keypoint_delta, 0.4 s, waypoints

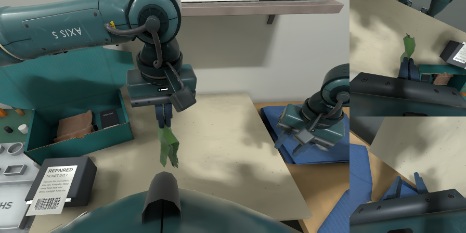R 304 396 244, 0 100 0, -84 0 55, 34. L -22 278 237, 0 100 0, -98 0 -17, 3. Base. Head -3 48. Camera 499, 0 74 67, 100 0 0

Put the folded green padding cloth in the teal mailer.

R500500500 L352490552503500499493500500
